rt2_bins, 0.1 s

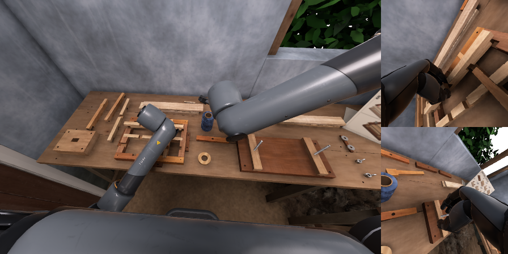R 423 -153 162, -15 -13 -98, 65 -76 1, 26, tips 17 26 123, 25 68 125, 6 68 125, -13 40 67. L 502 214 57, 0 40 -92, -100 0 0, 11, tips 17 -33 123, 25 -60 125, 6 -60 124, -13 -42 57. Base. Head 4 54. Camera 123 5 582, 59 4 -81, 7 -100 0

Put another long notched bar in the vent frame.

0 128 128 128 128 128 128 186 128 128 128 128 128 128 128 128 128 128 128 128 128 128 126 128 128 128 255 128 128 128 128 128 128 128 128 128 128 128 128 128 128 128 128 128
